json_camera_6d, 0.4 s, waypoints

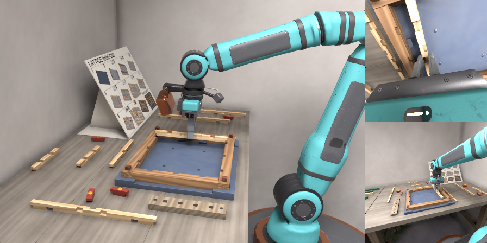R 27 41 1150, -4 95 32, -18 31 -93, 14. Camera 1264, 4 -95 -32
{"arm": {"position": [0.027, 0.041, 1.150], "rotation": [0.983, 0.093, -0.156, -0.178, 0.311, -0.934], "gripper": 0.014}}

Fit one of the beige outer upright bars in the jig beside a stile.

{"arm": {"position": [0.026, 0.050, 1.153], "rotation": [0.983, 0.093, -0.156, -0.178, 0.311, -0.934], "gripper": 0.000}}
